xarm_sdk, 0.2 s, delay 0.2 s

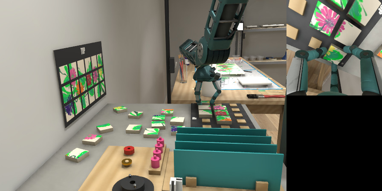R 154 -409 32, 1 10 -100, 100 -1 1, 54, tips 0 -31 151, 32 18 152, -33 19 152. Base. Camera 208 659 366, 19 -94 -27, -98 -19 -5
arm.set_servo_cartesian([154.0, -408.9, 31.9, 179.2, -5.6, 89.6])
arm.set_gripper_position(313)
arm.move_thumb(0.0, -31.4, 150.9)
arm.move_index(32.0, 18.5, 152.2)
arm.move_middle(-33.1, 19.1, 152.2)
base.move(0.0, 0.0, 0.0)

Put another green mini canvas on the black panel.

arm.set_servo_cartesian([169.6, -407.0, 60.3, 177.7, 2.4, 88.1])
arm.set_gripper_position(338)
arm.move_thumb(0.0, -36.4, 151.9)
arm.move_index(33.6, 19.3, 152.2)
arm.move_middle(-34.2, 19.6, 152.1)
base.move(-0.2, 0.0, 0.0)
